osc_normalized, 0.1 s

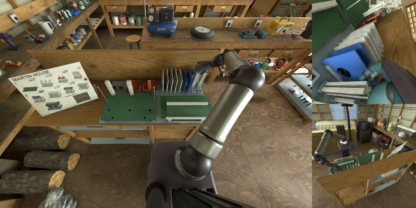R 684 -179 165, 42 0 -91, 0 100 0, 35, tips 15 21 124, 24 72 125, 7 72 125, -10 40 66, -22 39 60. Base. Head 0 56. Camera 14 152 725, 56 0 -83, 0 -100 0

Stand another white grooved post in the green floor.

[0.000, 0.000, 0.000, 0.000, 0.000, 0.000, 0.41, 0.001, 0.031, 0.000, 0.000, -0.032, 0.000, 0.000, -0.031, 0.000, 0.000, 0.000, 0.000, 0.000, 0.000, 0.000, 0.000, 0.000, 0.000, 0.000, 0.000]
